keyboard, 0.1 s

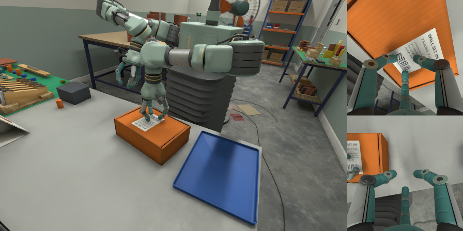R -189 307 714, -23 92 -30, -41 19 89, 44, tips 0 -30 147, 26 15 147, -26 15 147. L -56 375 568, 0 100 0, -60 0 -80, 41, tips 0 28 147, 25 -14 147, -24 -14 147. Base. Camera 476, 4 55 84, 100 -8 0

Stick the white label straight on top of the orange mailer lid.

R> x1 L> d12 r10 s10
